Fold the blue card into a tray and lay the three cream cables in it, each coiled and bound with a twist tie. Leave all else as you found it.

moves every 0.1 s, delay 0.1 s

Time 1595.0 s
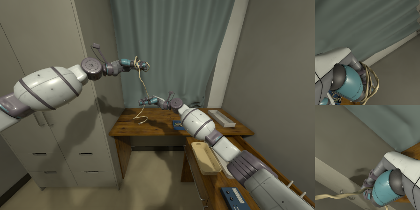C522 R471568426403510476476501597000t521557651i531566656m506562654e588598319 L481508402600504491491500400000t522448653i530435656m506444651e360551299 E500523

R497475532502510489500 L502521458501500504500e476493471
R499468534502510484500 L502528465501501505500e480497474
R501463531502509480500 L501536472500501507500e484502478
R502457527503508477500 L498538478500501507500e487503481
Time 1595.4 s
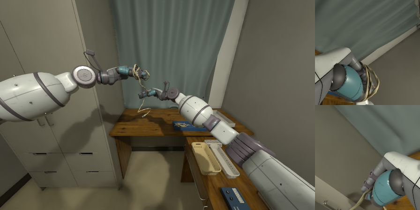C522 R470558440404526490489501599000t521557651i531566656m506562654e586581327 L482518386599509492491500400000t522448653i530435656m506444651e349549288 E500523

R504452519503506473500 L496542484500501508500e489506484
R506450511502504471500 L494544490500500509500t502478491i498520492m500502499
R509447502502503471500 L491545498501500510500t502481493i499518493m500501500
R511450495501501471500e480427499 L490544505501500509500t503480493
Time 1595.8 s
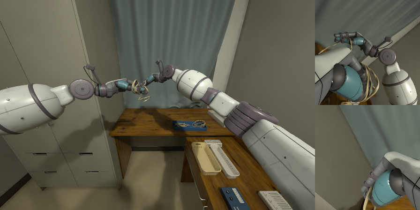C522 R473540447420560497496500600000t521556651i531566656m506562654e581551333 L480536380597521492492500400000t519448653i526435655m506443652e345551281 E500523

R513453487501500472500e483433495 L488543513500500509500t505477491i503521492m501502499
R514455480501500474500e487440492 L488539518500500508500t503474489i498523490m501503498
R514460472501500476500 L488534525501500507500t502471487i496524489m500504497
R514466466500501478500 L488530530500500507500
